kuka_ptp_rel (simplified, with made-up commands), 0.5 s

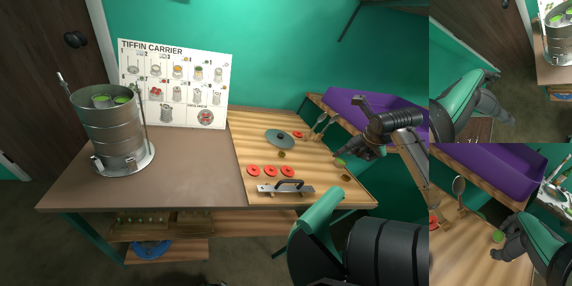R joints 143 139 -100 116 36 -96 79, 213 -701 72, 25 -5 -97, -33 -94 -3, 36, tips 15 11 125, 15 82 126, 6 44 74, -10 40 66, -21 39 60. L joints 105 72 -53 127 82 -97 51, 458 243 247, 0 0 -100, -100 0 0, 96, tips 15 12 123, 21 -106 124, 4 -106 125, -13 -107 122, -28 -104 102. Torso joints 149. Base. Head -35 29. Camera 185 -52 394, 57 -50 -66, -56 -82 15

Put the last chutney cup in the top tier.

R: PTP_REL {A1 -4.63, A2 -4.53, A3 -0.29, A4 -3.73, A5 0.51, A6 -4.94, A7 15.42}
R: GRIP(35.8)
L: PTP_REL {A1 0.10, A2 -0.08, A3 0.03, A4 -0.11, A5 0.03, A6 -0.09, A7 -0.04}
